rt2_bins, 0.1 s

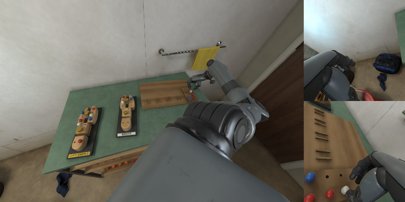R 210 -740 73, 0 0 -100, 100 9 0, 23, tips 16 27 124, 25 66 124, 6 67 125, -13 40 66. L 414 443 356, 0 0 -100, -100 0 0, 96, tips 17 13 122, 29 -106 123, 6 -107 125, -18 -107 121. Base. Head -52 50. Camera 97 -61 629, 39 -51 -77, -79 -61 0

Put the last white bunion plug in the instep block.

0 128 128 124 128 129 127 195 128 128 128 128 128 128 128 128 128 128 128 128 128 128 128 128 128 128 0 128 128 128 128 128 128 128 128 128 128 128 128 128 128 128 128 128
